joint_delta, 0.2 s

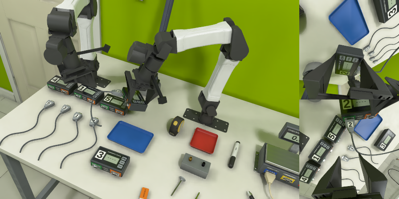R joints 19 0 95 82 74 61, 277 -135 183, -4 29 -96, 66 73 19, 52. L joints 59 -7 109 59 84 -79, 245 44 136, 8 -33 -94, 65 -70 30, 71. Camera 891 308 751, -72 -25 -65, -40 91 10

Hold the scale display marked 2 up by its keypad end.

R529475538493471586500 L496512479490503426494
